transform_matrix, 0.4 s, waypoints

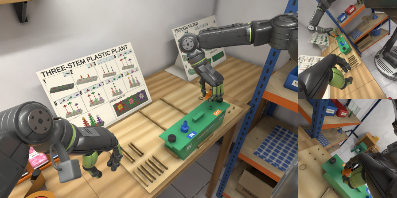R 431 -311 151, 1 0 -100, -96 -28 -1, 19, tips 15 30 124, 21 64 126, 4 65 125, -13 58 122, -27 60 109. L 388 184 201, -1 0 -100, -1 100 0, 20, tips 15 -30 124, 24 -64 126, 6 -65 126, -10 -40 66, -21 -39 60. Base. Camera 110 300 614, 59 -54 -60, -67 -74 0
right matrix: 0.277 -0.961 0.006 0.431 -0.961 -0.277 0.001 -0.311 0.001 -0.006 -1.000 0.151; gripper: 0.019; thumb: 0.015 0.030 0.124; index: 0.021 0.064 0.126; middle: 0.004 0.065 0.125; ring: -0.013 0.058 0.122; little: -0.027 0.060 0.109
left matrix: -1.000 -0.007 -0.007 0.388 -0.007 1.000 -0.002 0.184 0.007 -0.002 -1.000 0.201; gripper: 0.020; thumb: 0.015 -0.030 0.124; index: 0.024 -0.064 0.126; middle: 0.006 -0.065 0.126; ring: -0.010 -0.040 0.066; little: -0.021 -0.039 0.060
base: 0.000 0.000 0.000

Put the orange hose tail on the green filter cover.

right matrix: 0.529 -0.848 -0.007 0.412 -0.848 -0.529 -0.002 -0.308 -0.002 0.007 -1.000 0.129; gripper: 0.005; thumb: 0.017 0.047 0.118; index: 0.020 0.054 0.123; middle: 0.004 0.059 0.123; ring: -0.013 0.059 0.122
left matrix: -1.000 -0.007 -0.007 0.389 -0.007 1.000 -0.002 0.184 0.007 -0.002 -1.000 0.201; thumb: 0.015 -0.029 0.124; index: 0.024 -0.063 0.126
